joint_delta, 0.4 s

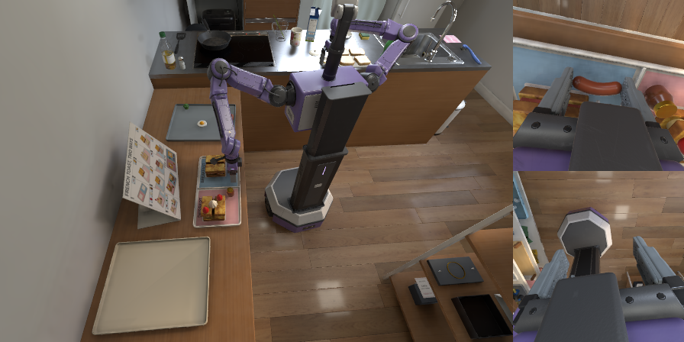R joints 151 53 54 123 -20 -105 91, 378 -190 278, 0 0 -100, 0 -100 0, 94. L joints 147 57 -114 124 96 -61 92, -135 514 36, 0 0 -100, -98 18 0, 69. Torso joints 669. Base. Camera -865 604 1044, 57 -17 -80, -25 -97 2

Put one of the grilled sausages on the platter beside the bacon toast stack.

L510519514494517524478498 B500500500
